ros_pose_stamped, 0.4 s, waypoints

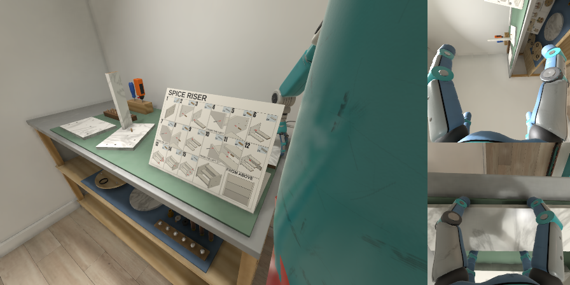R 215 -755 22, 1 0 -100, 68 73 0, 121, tips 0 -68 123, 67 0 123, 0 66 124, -66 0 124. L 462 172 182, 64 -77 -1, -53 -43 -74, 126, tips 0 86 115, 86 0 115, 0 -86 115, -86 0 115. Base. Head -59 30. Camera 122 -78 398, 45 -74 -50, -86 -51 0
right_pose: {position: {x: 0.2145, y: -0.7549, z: 0.0216}, orientation: {x: 0.366, y: 0.931, z: 0.000, w: 0.003}}
right_gripper: {position: 0.1207}
right_thumb: {thumb_x: 0.0000, thumb_y: -0.0676, thumb_z: 0.1234}
right_index: {index_x: 0.0667, index_y: 0.0000, index_z: 0.1232}
right_middle: {middle_x: 0.0000, middle_y: 0.0665, middle_z: 0.1236}
right_ring: {ring_x: -0.0660, ring_y: 0.0000, ring_z: 0.1237}
left_pose: {position: {x: 0.4622, y: 0.1725, z: 0.1823}, orientation: {x: 0.466, y: -0.535, z: 0.704, w: 0.019}}
left_gripper: {position: 0.1261}
left_thumb: {thumb_x: 0.0000, thumb_y: 0.0858, thumb_z: 0.1146}
left_index: {index_x: 0.0863, index_y: 0.0000, index_z: 0.1146}
left_middle: {middle_x: 0.0000, middle_y: -0.0858, middle_z: 0.1146}
left_ring: {ring_x: -0.0858, ring_y: 0.0000, ring_z: 0.1149}
base: {forward: 0.0000, left: 0.0000, turn_left: 0.000}
head: {pan: -1.031, tilt: 0.522}

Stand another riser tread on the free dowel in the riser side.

right_pose: {position: {x: 0.2145, y: -0.7541, z: 0.0275}, orientation: {x: 0.366, y: 0.931, z: 0.000, w: 0.003}}
right_gripper: {position: 0.1010}
right_thumb: {thumb_x: 0.0000, thumb_y: -0.0146, thumb_z: 0.1189}
right_index: {index_x: -0.0085, index_y: 0.0000, index_z: 0.1014}
right_middle: {middle_x: 0.0000, middle_y: -0.0094, middle_z: 0.1006}
right_ring: {ring_x: 0.0089, ring_y: 0.0000, ring_z: 0.1009}
left_pose: {position: {x: 0.4623, y: 0.1725, z: 0.1822}, orientation: {x: 0.467, y: -0.535, z: 0.704, w: 0.019}}
left_thumb: {thumb_x: 0.0000, thumb_y: 0.0857, thumb_z: 0.1146}
left_index: {index_x: 0.0864, index_y: 0.0000, index_z: 0.1145}
left_middle: {middle_x: 0.0000, middle_y: -0.0856, middle_z: 0.1148}
left_ring: {ring_x: -0.0853, ring_y: 0.0000, ring_z: 0.1147}
head: {pan: -1.029, tilt: 0.523}
